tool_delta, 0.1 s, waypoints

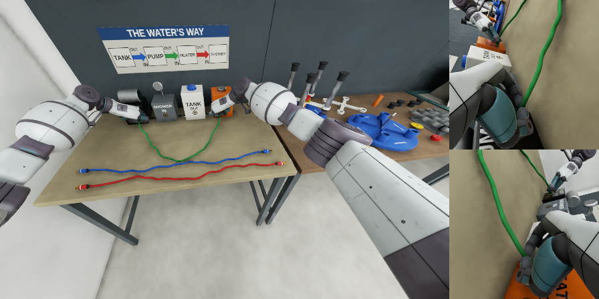R -37 492 772, -12 82 56, -98 0 -21, 0, tips 27 48 130, 28 67 132, 9 54 82. L -475 492 707, -5 82 57, -100 0 -8, 0, tips 27 -47 130, 28 -70 132, 9 -54 82. Base. Camera 534, 0 71 70, 100 0 0

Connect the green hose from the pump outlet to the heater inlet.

R484501513495500493500t502524486i505477486m500501497 L484502514504500505500t502475486i506524485m500498496 B500499500
